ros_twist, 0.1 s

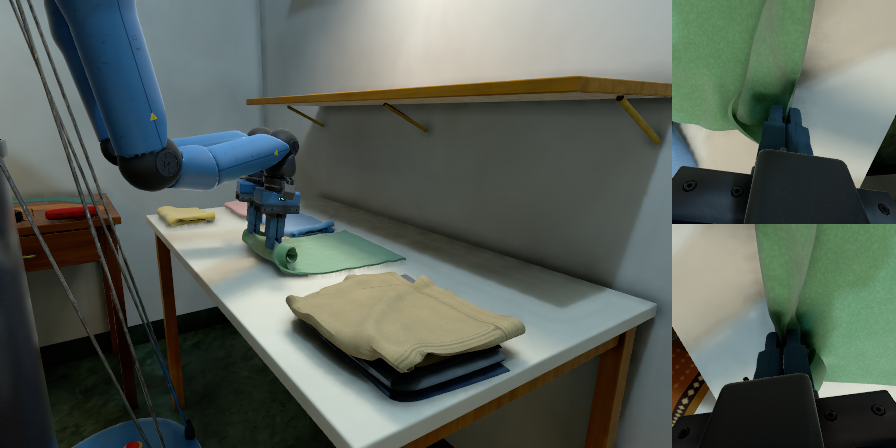R 412 -67 58, -13 0 -99, 99 0 -13, 7. L 423 78 59, -12 2 -99, -98 14 13, 5. Base. Camera 16 -956 350, 52 82 -25, 84 -54 0

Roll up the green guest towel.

right_twist: {linear: {x: -0.004, y: -0.001, z: 0.020}, angular: {x: 0.03, y: 0.29, z: 0.01}}
right_gripper: {position: 0.004}
left_twist: {linear: {x: 0.001, y: -0.004, z: 0.020}, angular: {x: 0.02, y: 0.30, z: 0.00}}
left_gripper: {position: 0.002}
cmd_vel: {linear: {x: 0.000, y: 0.000}, angular: {z: 0.00}}
